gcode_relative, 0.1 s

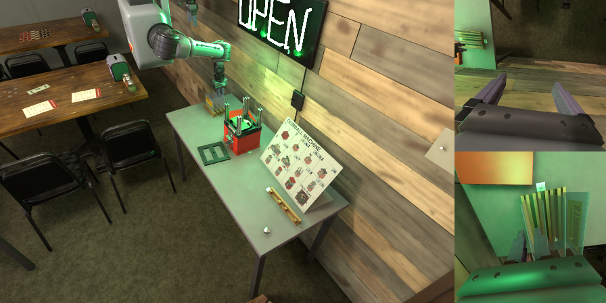R 428 93 843, 3 0 -100, -100 -9 -3, 19. L 395 506 1212, 0 0 -100, 0 100 0, 94. Base. Camera -184 -1399 1854, 29 66 -70, 91 -41 0

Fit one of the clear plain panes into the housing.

T1 G91 G1 X0.5 Y-0.3 Z-0.7 A0.0 B0.0 C0.0 S0.5
